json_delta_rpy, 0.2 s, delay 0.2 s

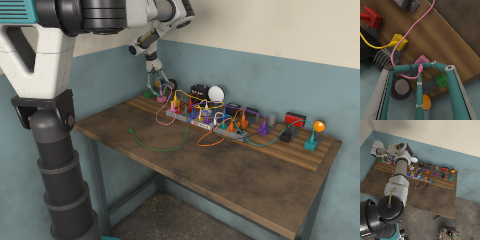R 705 -186 56, 17 -17 -97, 32 94 -11, 6, tips 0 -7 198, 11 7 199, -8 2 198. Base. Camera -655 -488 608, 88 13 -46, 14 -99 -1

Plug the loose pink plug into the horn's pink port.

{"arm": {"position": {"x": -0.3, "y": 1.5, "z": 2.3}, "grip": 0.00, "thumb": {"thumb_x": 0.0, "thumb_y": -10.5, "thumb_z": 4.0}, "index": {"index_x": 9.0, "index_y": 5.0, "index_z": 4.0}, "middle": {"middle_x": -9.1, "middle_y": 5.9, "middle_z": 4.5}}}
